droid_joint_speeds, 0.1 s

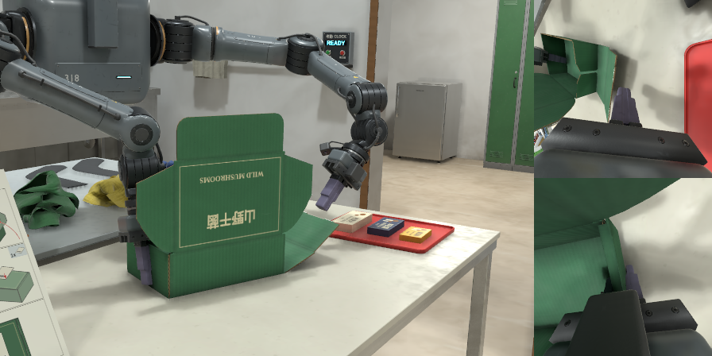R joints 85 24 -113 95 -62 -20 165, 508 -118 19, 25 -2 -97, -9 -100 0, 14. L joints 85 58 -106 75 -61 41 105, 509 340 101, -7 -63 -78, 9 77 -63, 0. Torso joints 398. Base. Camera 1584 -776 465, -74 65 -19, 65 76 3

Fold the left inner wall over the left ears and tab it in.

[0.00, 0.00, 0.00, 0.00, 0.00, 0.00, 0.00, 0.87, -0.16, -0.44, -0.22, -0.88, 0.05, 0.70, -0.38, 1.00, 0.000, 0.000, 0.000, 0.00]
